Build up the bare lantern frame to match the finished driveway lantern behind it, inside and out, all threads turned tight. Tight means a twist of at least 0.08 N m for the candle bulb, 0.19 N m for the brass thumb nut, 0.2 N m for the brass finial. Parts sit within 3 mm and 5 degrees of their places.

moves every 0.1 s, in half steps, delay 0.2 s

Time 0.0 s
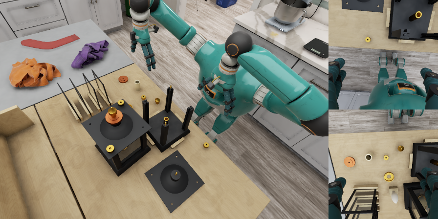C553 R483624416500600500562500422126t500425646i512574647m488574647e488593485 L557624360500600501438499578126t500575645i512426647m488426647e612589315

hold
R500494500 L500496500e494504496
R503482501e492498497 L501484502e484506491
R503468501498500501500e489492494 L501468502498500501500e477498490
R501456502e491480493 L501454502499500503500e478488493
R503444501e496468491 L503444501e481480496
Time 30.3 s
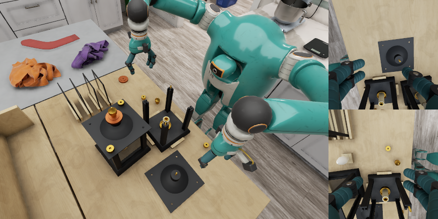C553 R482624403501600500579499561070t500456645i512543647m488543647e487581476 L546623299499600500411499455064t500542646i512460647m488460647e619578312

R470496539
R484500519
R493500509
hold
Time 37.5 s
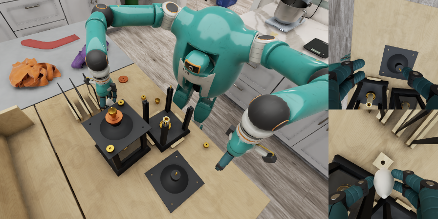C553 R449651373500600500518500598027t500477645i512522646m488522647e439595447 L556623301499600500431500428064t500542646i512460647m488460647e620578337

R560424522500408500500
R567446519500398500500t500511496i500492498m500491497
R568460517502394499500t500512496m500490497
R566470511502394499500
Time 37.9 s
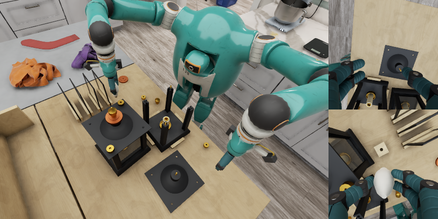C553 R459630377500600500468500595027t500477645i512522646m488521647e440586448 L556623301499600500431500428064t500542646i512460647m488460647e620578337

R567474507499394498500i500491498e513486482
R565474503499394498500e517472483
R564472499500394500500e520474475
R564476495500394500500e523472472
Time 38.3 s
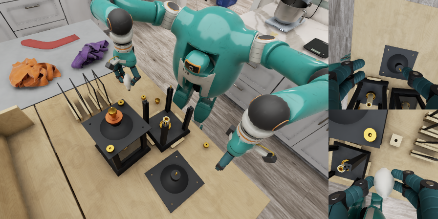C553 R473623380500600500410500544027t500477645i512521646m488521647e442584444 L556623301499600500431500428064t500542646i512460647m488460647e620578337

R563478491502394499500e526476467
R561482485500396500500e529486463
R559494482499398498500e529488463
R556520474499402498500e527502460
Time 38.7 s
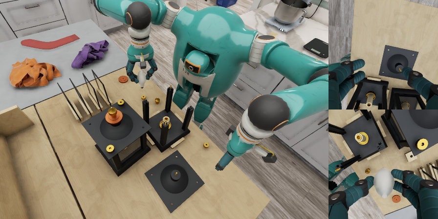C553 R487617379500600500406500466027t500477645i512521647m488521647e447577438 L556623301499600500431499428064t500542646i512460647m488460647e620578337

R554554469500404500500e524530450
R552572463500404500500e523546448
R552584463499406498500
R550590464499410498500
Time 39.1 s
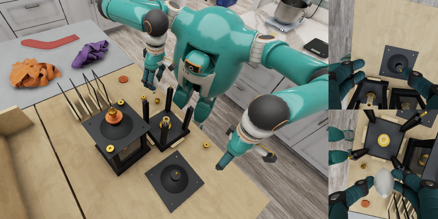C553 R500622373500600500453500412027t500477645i512521647m488521647e453579429 L556623301499600500431500428064t500542646i512460647m488460647e620578337

R547586465498414501500
R533566475498438501500
R520542486499464498500
R509524495500484500500
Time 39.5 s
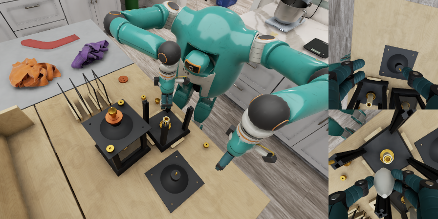C553 R510640365500600501519501402027t500477645i512521647m488521647e459591418 L556623301499600500431499428064t500542646i512460647m488460647e620578337

R502512499
R500506500
hold
hold
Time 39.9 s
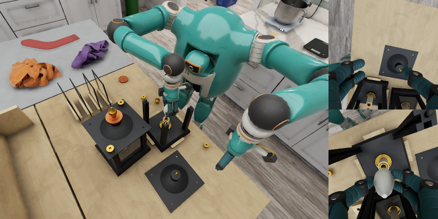C553 R513646363500600501536501407027t500477645i512521647m488521647e461595415 L556622301499600500431499428064t500542646i512460647m488460647e620578337

hold
R498504501499488498500
R498510501497476499500
R498514501497470499500
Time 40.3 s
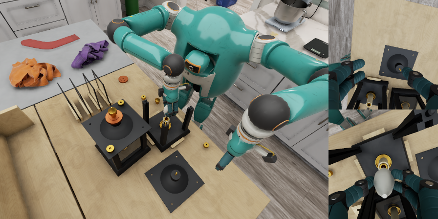C553 R513647363500600500536500407027t500477645i512521647m488521647e461595416 L556623301499600500431499428064t500542646i512460647m488460647e620578337

R498512501497472499500
R500514500499484498500
R501516502500494500500
R500516500
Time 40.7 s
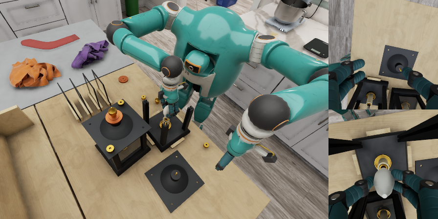C553 R513650363501600499554498416027t500477645i512521647m488521647e460597416 L556623301499600500431500428064t500542646i512460647m488460647e620578337

R500512500500504500500
R500506500500528500500
R500502500500556500500
R500502500500584500500
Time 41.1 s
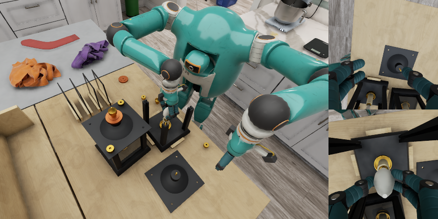C553 R513653363501600499552498415027t500478645i512521647m488521647e460599416 L556623301499600500431499428064t500542646i512460647m488460647e620578337

R501502502500606500500
R502502499502616499500e502488499
R502502499501616497500
R502502499500618500500
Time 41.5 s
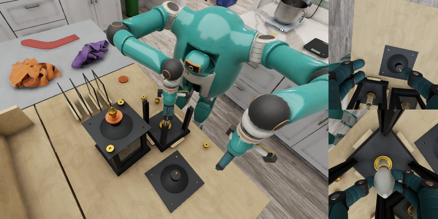C553 R513653363500600498488498401027t500478645i512521647m488521647e460598416 L556623301499600500431499428064t500542646i512460647m488460647e620578337

R500502500500618500500
R500502500500620500500
R500502500500618500500
R500502500500618500500
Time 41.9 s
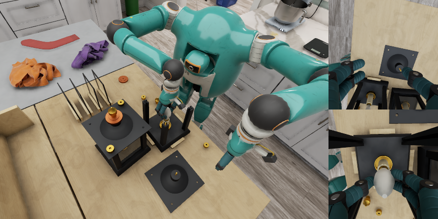C553 R513653363500600498416499446027t500478645i512521647m488521647e460596416 L556623301499600500431500428064t500542646i512460647m488460647e620578337

R500502500499620498500e504488499
R500502500499618498500
R499502498501618497500
R499502498502616499500
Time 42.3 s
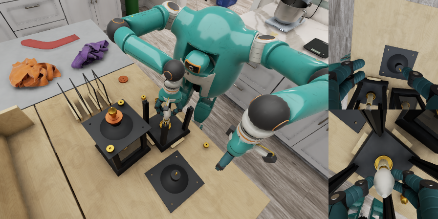C553 R513653363499600499405499531027t500478645i512521647m488521647e461594416 L556623301499600500431500428064t500542646i512460647m488460647e620578337

R500502500500618500500
R500502500500618500500
R498502501500618500500
R498502501500618500500e501486502
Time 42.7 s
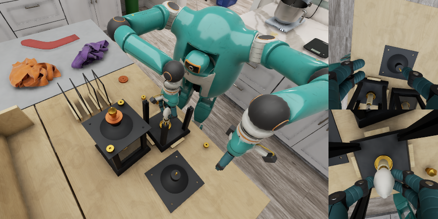C553 R513653363499600500463499593027t500477645i512521647m488521647e462593415 L556623301499600500431499428064t500542646i512460647m488460647e620578337

R498500501499620498500
R498500501499618498500
R498502501500618500500
R498502501500618500500
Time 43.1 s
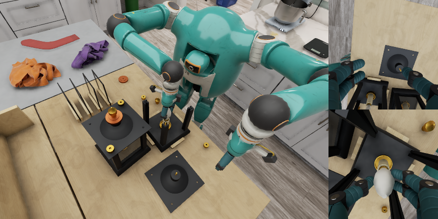C553 R513653363500600501548499588027t500477645i512521647m488521647e462590416 L556623301499600500431500428064t500542646i512460647m488460647e620578337

R498502501500618500500
R498502501499618498500
R500502500499614498500e501480504
R500500500500598500500
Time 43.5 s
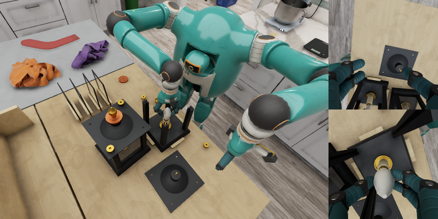C553 R513653363501600501598499520026t500478645i512521647m488521647e462588416 L556623301499600500431499428064t500542646i512460647m488460647e620578337

R500500500500572500500
R500500500500540500500
hold
hold
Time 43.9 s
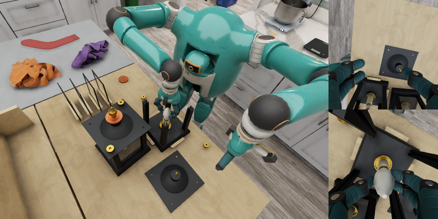C553 R513653363501600500590499457027t500478645i512521647m488521647e462585417 L556623301499600500431499428064t500542646i512460647m488460647e620578337

Rt500509497i500493497m500493498
R500498500501496502500t500503499i500498499m500498499
R500498500499494503500t500499500i500501500m500501500
R500498500498490501500t500498500i500502500m500502500
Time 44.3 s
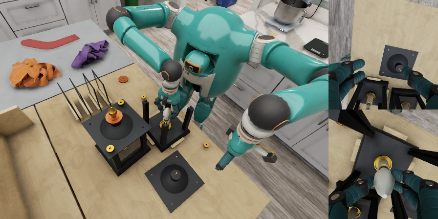C553 R513653363501600500590499456027t500477645i512522646m488522647e462584417 L556623301499600500431499428064t500542646i512460647m488460647e620578337

R500498500500470500500t500497500i500503500m500503500
R500500500500446500500t500496500i500504500m500504500
R499500498500416500500t500496500i500504500m500505500
R499500498501394502500m500503500
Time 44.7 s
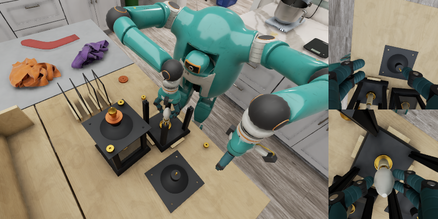C553 R513653363500600500596500472032t500475645i512524647m488524647e462584417 L556622301499600500431499428064t500542646i512460647m488460647e620578337

R502500499501386502500
R502502499500384500500
R499500498500382500500
R500500500500382500500
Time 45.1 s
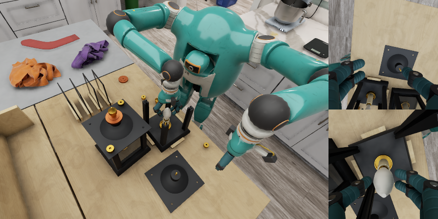C553 R513653363500600500589500546039t500471645i512528647m488528647e462587416 L556623301499600500431499428064t500542646i512460647m488460647e620578337

R502500499500382500500
R502500499498382501500
R502500499498382501500
R501500502501382502500
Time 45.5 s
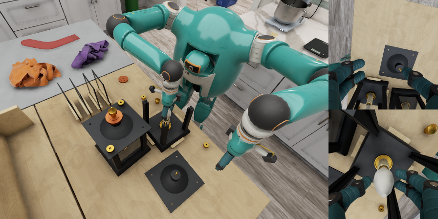C553 R513653363500600500521500598039t500471645i512528647m488528647e461591416 L556623301499600500431499428064t500542646i512460647m488460647e620578337

R501500502501384502500
R502500499500382500500
R500502500500382500500
R501502502500382500500e499504503
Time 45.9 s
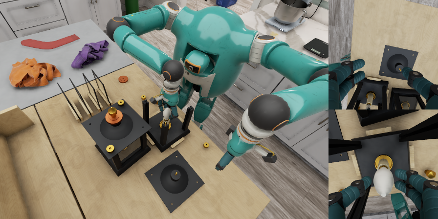C553 R513653363500600500439500579039t500471645i512528647m488528647e461593416 L556623301499600500431499428064t500542646i512460647m488460647e620578337

R501500502498384501500
R501498502498382501500
R500502500500382500500
R500502500500382500500
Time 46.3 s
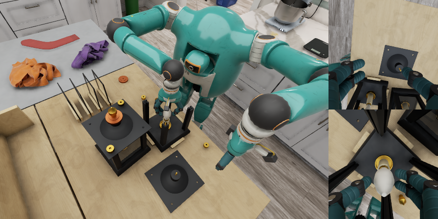C553 R513653363500600499400500504039t500471645i512528647m488528647e461595416 L556622301499600500431499428064t500542646i512460647m488460647e620578337

R498500501500382500500
R498498501501382502500
R498500501501382502500
R500500500500382500500
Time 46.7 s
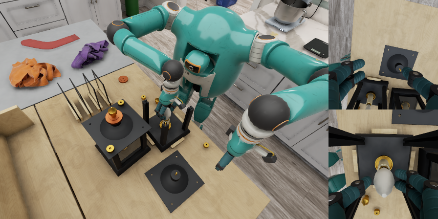C553 R513653363500600500433500426039t500471645i512528647m488528647e460597416 L556623301499600500431500428064t500542646i512460647m488460647e620578337

R500500500500384500500
R498500501500386500500
R498500501500406500500
R500500500498428501500
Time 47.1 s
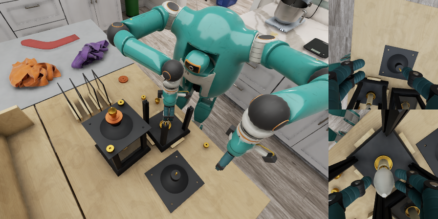C553 R513653363500600500514500401039t500471645i512528647m488528647e460598416 L556623301499600500431499428064t500542646i512460647m488460647e620578337

R500500500500460500500
R500500500500486500500
R500500500500498500500
hold
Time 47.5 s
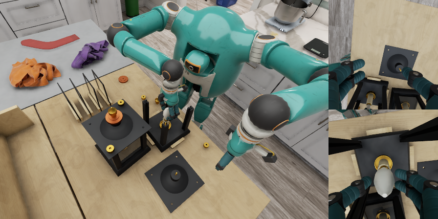C553 R513653363500600500555500417039t500471645i512528647m488528647e460599416 L556623301499600500431499428064t500542646i512460647m488460647e620578337

Rt500504500i500496500m500495500
R500500500500502500500t500512500i500488500m500488500
R502502499500504500500i500488500m500488500
R502502499500506500500t500503500i500499500m500499500
R500502500500506500500t500504498i500498498m500497498
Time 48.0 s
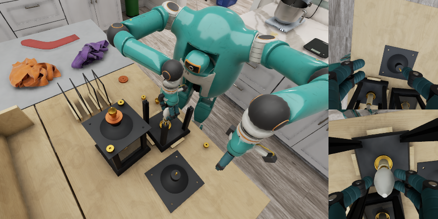C553 R513653363500600500555500416032t500475645i512524647m488524647e460599416 L556623301499600500431499428064t500542646i512460647m488460647e620578337

R500502500500504500500t500510496i500494497m500493497
R500502500500508500500t500513495i500491497m500489496
R502500499500530500500
R502500499500556500500t500514495i500489497m500488496
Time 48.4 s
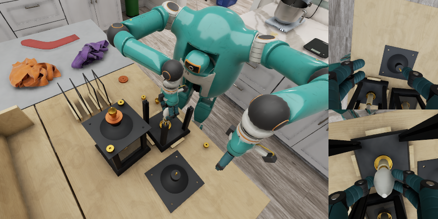C553 R513653363500600500552500414028t500477645i512522646m488522647e460599416 L556623301499600500431500428064t500542646i512460647m488460647e620578337

R502500499500584500500
R502500499500604500500e500488500
R502500499499614498500i500490497
R502500499499618498500
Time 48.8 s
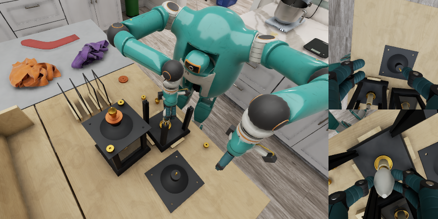C553 R513653363500600500515500401026t500478645i512521646m488521646e461599416 L556623301499600500431499428064t500542646i512460647m488460647e620578337

R502500499500618500500
R502500499500618500500
R500500500500618500500
R500500500499618498500
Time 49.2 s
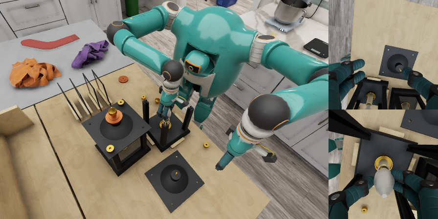C553 R513653363500600500435500424026t500478645i512521646m488521646e461597416 L556623301499600500431499428064t500542646i512460647m488460647e620578337

R500500500499616498500e501488502
R500500500502616499500
R500500500502618499500
R500500500500618500500
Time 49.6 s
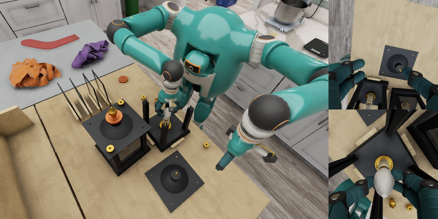C553 R513653363500600499400500501026t500478645i512521646m488521646e461596416 L556623301499600500431500428064t500542646i512460647m488460647e620578337

R500500500500618500500
R500500500499616498500
R500500500499618498500
R500500500500616500500e503484501
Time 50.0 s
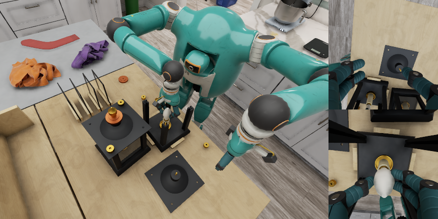C553 R513653363500600500436500577026t500478645i512521646m488521646e461594416 L556623301499600500431500428064t500542646i512460647m488460647e620578337

R500500500500616500500
R500500500500618500500
R500500500499618498500
R500500500499618498500
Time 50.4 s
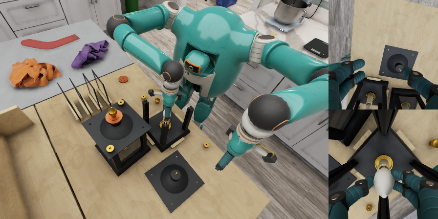C553 R513653363500600500518501598026t500478645i512521646m488521646e461591416 L556623301499600500431499428064t500542646i512460647m488460647e620578337

R501500502499618498500
R501500502502616499500
R501500502502616499500e504480500
R501500502500614500500
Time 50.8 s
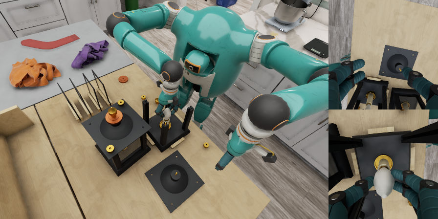C553 R513654363500600499587500549026t500478645i512521646m488521646e461589417 L556623301499600500431500428064t500542646i512460647m488460647e620578337

R500500500500596500500
R500500500500572500500
R500500500500540500500
hold
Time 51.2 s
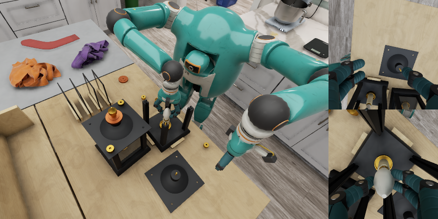C553 R513654363500600500596500472026t500478645i512521646m488521646e462586417 L556623301499600500431499428064t500542646i512460647m488460647e620578337

hold
R500498500500498500500t500511496i500493498m500492498
R500498500500496500500t500504499i500497499m500497499
R500498500500496500500t500499500i500501500m500501500
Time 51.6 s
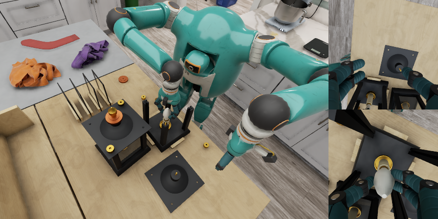C553 R513654363500600500589500455026t500478645i512521646m488521646e462585417 L556623301499600500431499428064t500542646i512460647m488460647e620578337

R500498500500492500500t500498500i500502500m500502500
R500500500500470500500t500497500i500503500m500503500
R500500500500444500500t500496500i500504500m500504500
R500500500500416500500
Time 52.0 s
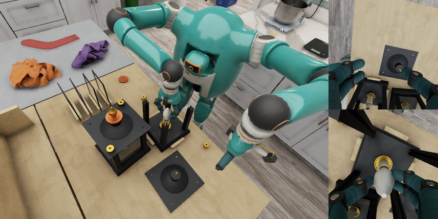C553 R513653363500600500591500459030t500476645i512523646m488523647e462585417 L556623301499600500431499428064t500542646i512460647m488460647e620578337

R499500498500394500500i500503500m500503500
R501502497500384500500
R502500499498384501500t500499500
R500500500498384501500i500501500
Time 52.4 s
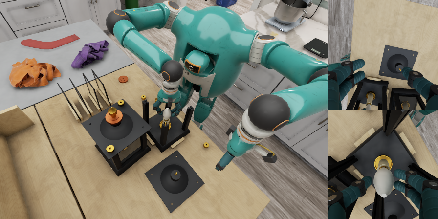C553 R513653363500600500599500516037t500472645i512526646m488527647e462588417 L556623301499600500431499428064t500542646i512460647m488460647e620578337

R500500500500382500500
R502500499501384502500
R502500499501382502500
R502500499500382500500
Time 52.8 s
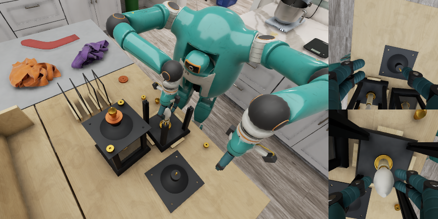C553 R513653363500600500551500586039t500471646i512528646m488528647e461591416 L556623301499600500431499428064t500542646i512460647m488460647e620578337

R500502500500382500500
R500500500498384501500
R503500501498382501500
R501500502500382500500
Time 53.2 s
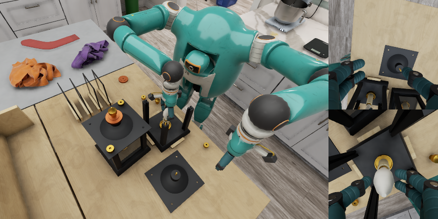C553 R513653363500600500467500595039t500471646i512528646m488528647e461593416 L556623301499600500431499428064t500542646i512460647m488460647e620578337

R501500502500382500500e500502500
R500500500500382500500
R500500500500382500500
R501502502500384500500
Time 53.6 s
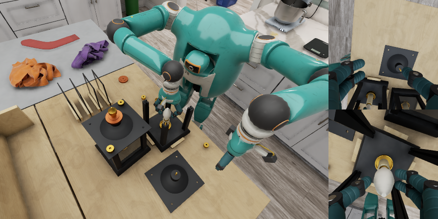C553 R513654363500600500406500535039t500471646i512528646m488528647e461595416 L556623301499600500431499428064t500542646i512460647m488460647e620578337

R499500503498382501500
R498498501498382501500
R500500500501384502500
R500502500501382502500
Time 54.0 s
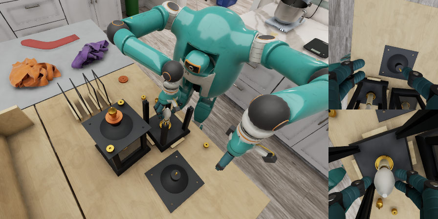C553 R513654363500600500413500451039t500471646i512528646m488528647e460597416 L556623301499600500431500428064t500542646i512460647m488460647e620578337

R500500500500382500500
R498500501500382500500
R498500501500386500500
R500500500500406500500
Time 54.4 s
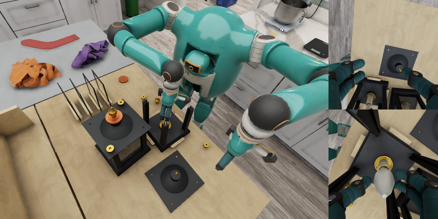C553 R513654363500600500481500402039t500471646i512528646m488528647e460598416 L556623301499600500431499428064t500542646i512460647m488460647e620578337

R500500500500430500500
R500500500500460500500
R500500500500486500500
hold
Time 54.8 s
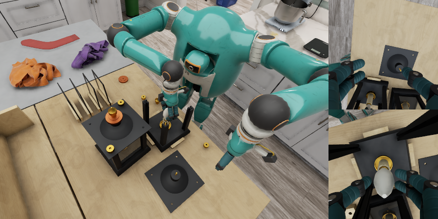C553 R513654363500600500549500413039t500471646i512528646m488528647e460600416 L556623301499600500431499428064t500542646i512460647m488460647e620578337

R500500500500500500500
Rt500504500i500496500m500496500
R500500500500502500500t500512500i500488500m500488500
R499500498500504500500t500512500m500488500
R499500498500504500500t500505500i500496500m500496500
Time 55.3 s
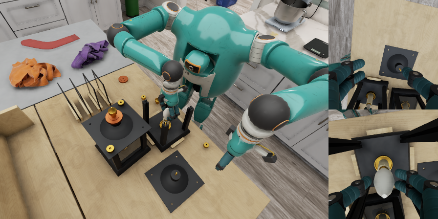C553 R513654363500600500555500417038t500472646i512527646m488527647e460600416 L556623301499600500431499428064t500542646i512460647m488460647e620578337

R500502500500504500500t500505497i500499498m500497498
R500502500500506500500t500510495i500495497m500493496
R500502500500510500500t500514494i500492497m500490496
R500500500500530500500t500513495
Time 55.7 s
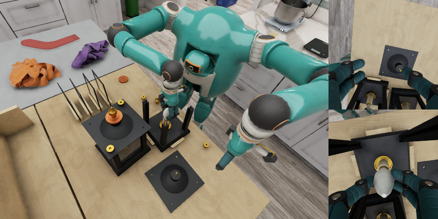C553 R513653363500600500553500415028t500477646i512522647m488522647e460600416 L556623301499600500431499428064t500542646i512460647m488460647e620578337

R500500500500554500500t500514495i500491497m500489497
R502500499500584500500
R502500499500606500500e500488500
R502500499500614500500i500491498
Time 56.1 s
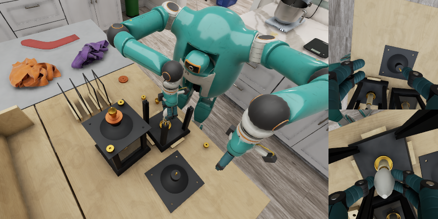C553 R513654363500600500532500405026t500478645i512521646m488522646e460600416 L556623301499600500431499428064t500542646i512460647m488460647e620578337

R499498498500616500500
R499498498500616500500
R500500500500620500500
R500500500499618498500
